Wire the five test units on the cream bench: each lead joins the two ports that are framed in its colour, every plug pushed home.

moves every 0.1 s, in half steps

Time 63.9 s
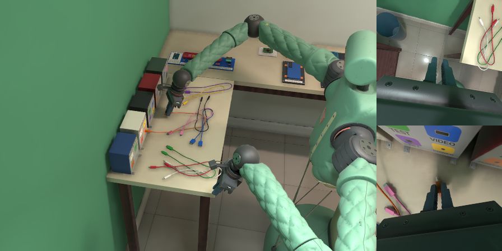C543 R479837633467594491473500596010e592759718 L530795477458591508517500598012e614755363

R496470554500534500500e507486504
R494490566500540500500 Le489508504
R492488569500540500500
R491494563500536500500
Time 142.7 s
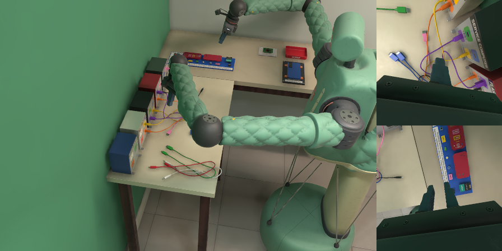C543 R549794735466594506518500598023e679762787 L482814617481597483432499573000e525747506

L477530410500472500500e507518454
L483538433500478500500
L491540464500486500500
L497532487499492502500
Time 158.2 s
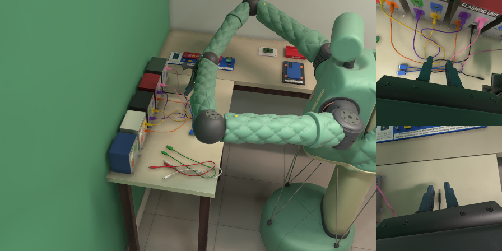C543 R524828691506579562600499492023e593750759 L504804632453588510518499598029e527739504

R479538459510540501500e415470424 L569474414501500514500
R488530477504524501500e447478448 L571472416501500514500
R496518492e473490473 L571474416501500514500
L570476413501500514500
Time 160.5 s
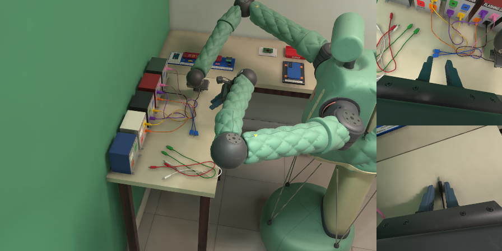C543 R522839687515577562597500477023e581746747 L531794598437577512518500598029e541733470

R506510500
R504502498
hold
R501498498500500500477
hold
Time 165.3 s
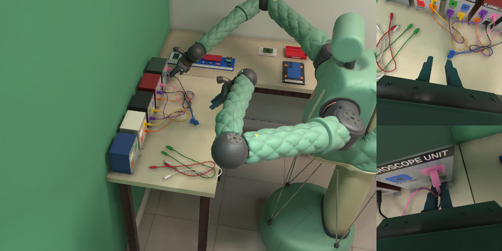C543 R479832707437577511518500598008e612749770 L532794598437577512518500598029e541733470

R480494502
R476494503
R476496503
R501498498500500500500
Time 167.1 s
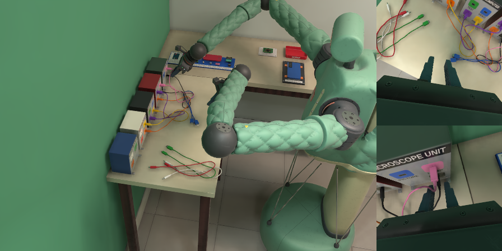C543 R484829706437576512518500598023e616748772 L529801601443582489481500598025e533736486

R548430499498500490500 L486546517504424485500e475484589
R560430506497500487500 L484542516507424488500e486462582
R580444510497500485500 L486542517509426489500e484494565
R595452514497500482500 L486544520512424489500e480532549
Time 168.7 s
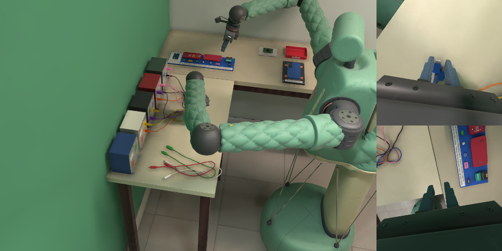C543 R551795716473596504518501598023e669752787 L518835615509596475406500465025e524755505

hold
R501496496501500498500
hold
R501498498
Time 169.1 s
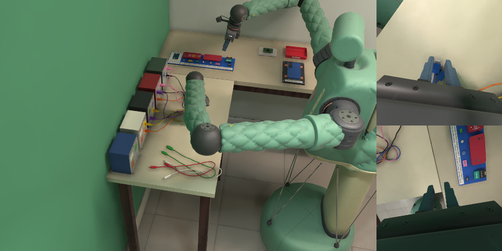C543 R553794716474597504518500598023e669752787 L518835614509597476406500465025e524755504

L504502498507500504500
L506508500516500506500
L504514498522500508500
L504514498524498509500
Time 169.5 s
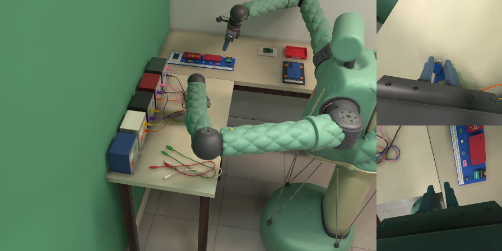C543 R553794717474597504518500598023e670753787 L518837615506599485406500465025e525757499

L501510498516498506500
hold
hold
hold
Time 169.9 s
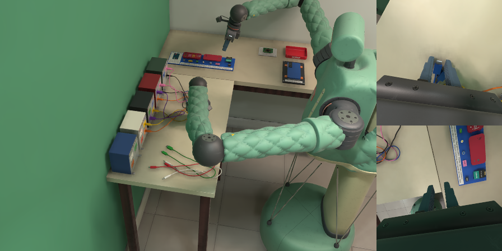C543 R553794717474597504518500598023e670753787 L518838615503600492407500464025e526760496

L503498497502500501500
L501500496507500504500
L501506496513500506500
L503508497513500506500
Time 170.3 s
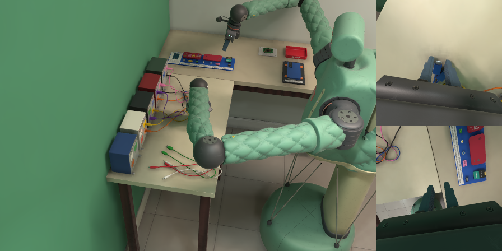C543 R553794717474597504518500598023e670753787 L518839615501600496407500464025e527761492

L503510497
L501508498504500501500
L500506503
L498500506
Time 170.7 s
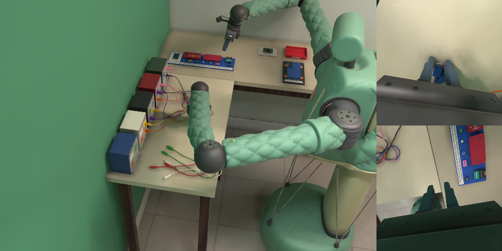C543 R553794717474597504518500598023e670753787 L518841615500600500407500464025e527763491

L498498509
L498496509
L498496509498500499500
L496494507496500499500
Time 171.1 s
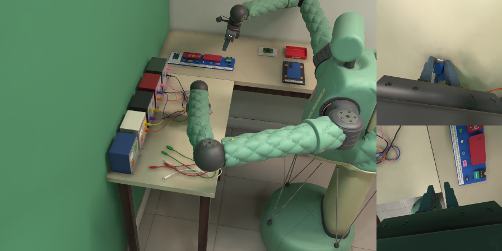C543 R553794717474597504518500598023e670753787 L517841617500600500407500464025e527763493

L498496509494500498500e491494532
Re491490498 L499496507493500496500
L499494507488500495500
L499494504484500494500
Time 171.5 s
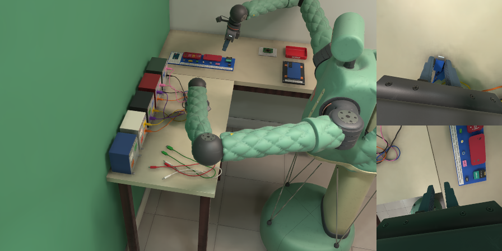C543 R553794717474597504518500598023e670752787 L517841619502600495407500464025e525761499

L499496504481500495500
L499498504481500492500
L499500504481500492500
L500500503484500494500
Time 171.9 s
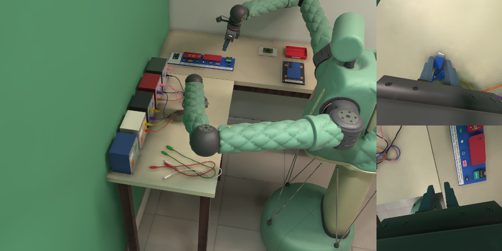C543 R553794717474597504518500598023e670752787 L516841620508598482407500464025e523759508

hold
hold
hold
hold
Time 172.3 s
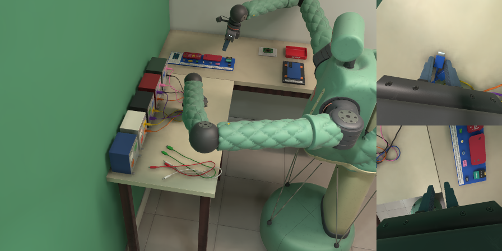C543 R553794717474597504518500598023e670752787 L516841620509597476407500464025e523759510

hold
L501498498500500500475
hold
hold
hold
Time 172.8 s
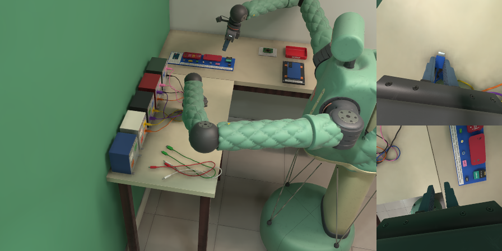C543 R553794717474597504518500598023e670752787 L516841620509597476407500464018e523759511

hold
hold
hold
hold
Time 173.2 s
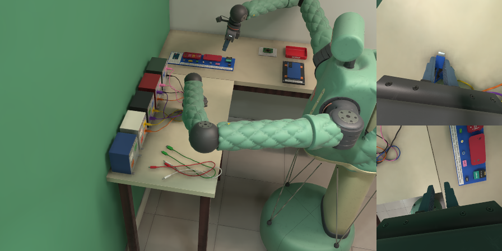C543 R553794717474597504518500598023e670752787 L516841620509597476407500464017e523759511

L500472503500502500500
L495446512500506500500
L488426529500530500500
L484426547500556500500
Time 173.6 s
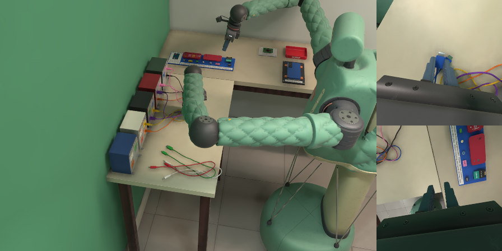C543 R553794717474597504518500598023e670752787 L514831625506597475403500478017e523754513

L475434568500574500500
L469450581499580502500
L466464584499580502500e498480587
L465464585502580501500e501480582
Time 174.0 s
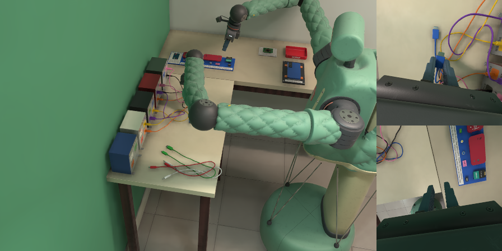C543 R553794717474597504518500598023e670752787 L507821642492596475406501533017e522748529

L466468584502578501500
L468476588502582501500
L468482588502580501500
L468494588502578501500
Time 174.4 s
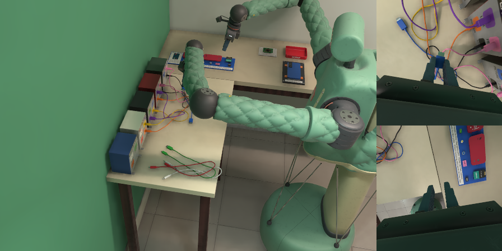C543 R553794717474597504518500598023e669752786 L500817661480597484440500580017e523745542

L468504591500580500500
L468510591500580500500
L463514591502582501500
L458514585502576501500
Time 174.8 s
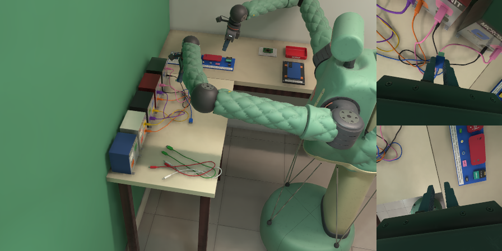C543 R553794717474597504518500598023e669752787 L492819680474597497493501600017e524749555

L451512574503560500500
L447510557503540500500
L448506537502522501500
L459500521
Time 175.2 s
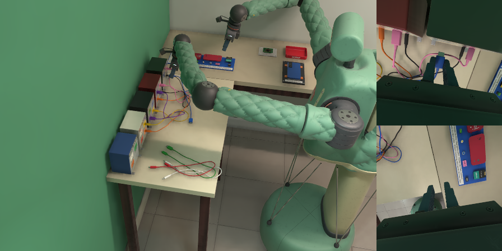C543 R553794717474597504518500598023e669752786 L483822691475597504518500598017e526754565

L478498508
L494498500
hold
hold
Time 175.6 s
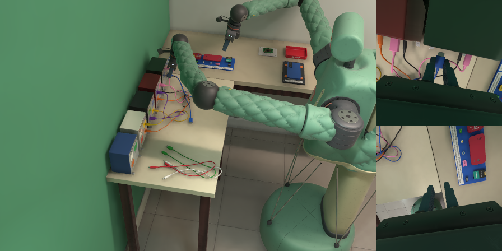C543 R553794717474596504518500598023e669752787 L480822692474597505518500598017e526755567

hold
L497496500
L493496499501498498500
L490496499
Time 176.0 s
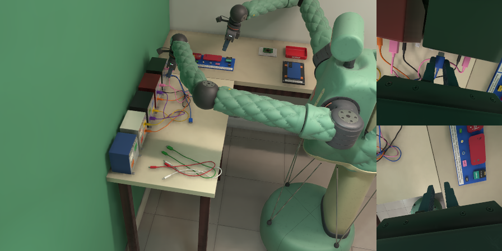C543 R553794717474597504518500598023e669752786 L479822692475597505518500598017e526755567

L488496498
L490496499502500501500
L490496499
L487496500
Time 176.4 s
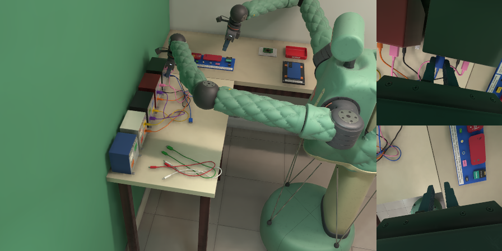C543 R553794717474596504518500598023e669752787 L477822692476597505517500598017e526755568

L484496500
L480498502
L477496502
L476498503
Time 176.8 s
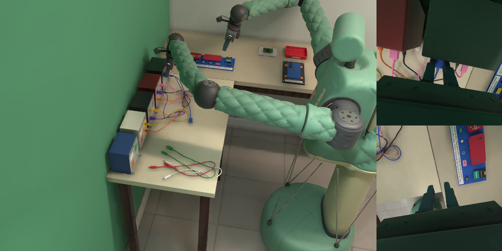C543 R553794717474596504518500598023e669752786 L476822693477597504517500598017e527756569

L476496503
L501498498502500504500
hold
hold
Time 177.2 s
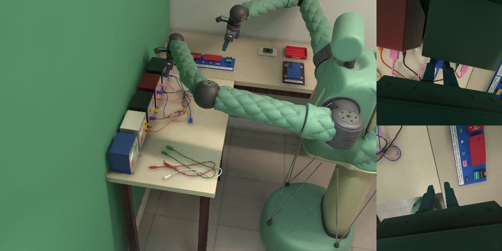C543 R552795717474597504518500598023e669752786 L476822693476597504517500598017e527756569

hold
hold
hold
L501496498503500503500
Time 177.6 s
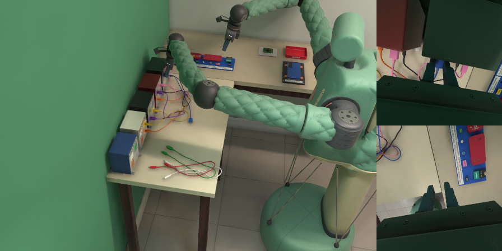C543 R553794717474597504518500598023e669752787 L476822693476597504517500599017e526756569

L504496498
hold
hold
L504496498500500500515
hold
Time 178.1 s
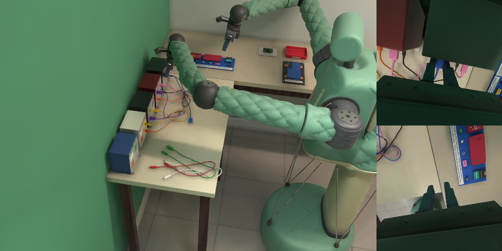C543 R553794717474597504518500598023e669752787 L476822693475597505517500599017e526755568

hold
hold
L503488497
L505472497
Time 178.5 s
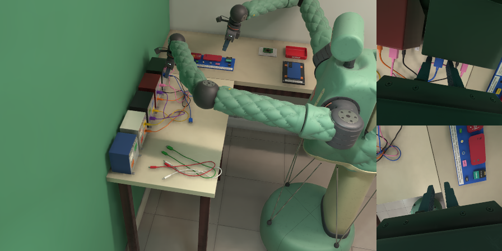C543 R553794717474597504518500598023e669752786 L476821693475597505517500599032e526755568

L515464479500490500500
L529472446500472500500
L541488417500452500500
L548506402500442500500
